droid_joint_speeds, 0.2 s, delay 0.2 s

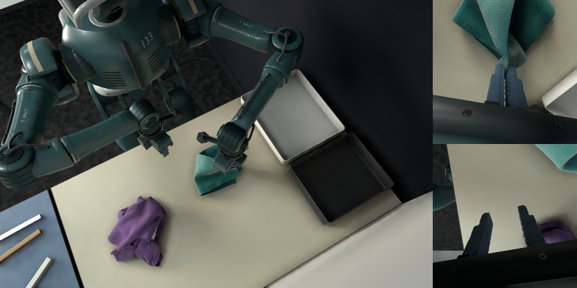R joints 106 22 -103 124 -83 77 -7, 314 -37 894, 4 -1 -100, 96 29 4, 38. L joints 97 34 -97 97 97 -87 -92, 465 128 897, -4 0 -100, -44 90 1, 4. Torso joints 317. Base. Camera 747 -44 1807, -36 17 -92, 47 88 -2

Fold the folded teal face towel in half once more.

[-0.13, -0.57, 0.01, -0.46, -0.06, -0.04, 0.52, 0.69, -0.05, -0.20, 0.06, -0.39, 0.03, -0.08, -0.78, 1.00, 0.000, 0.000, 0.000, 0.00]
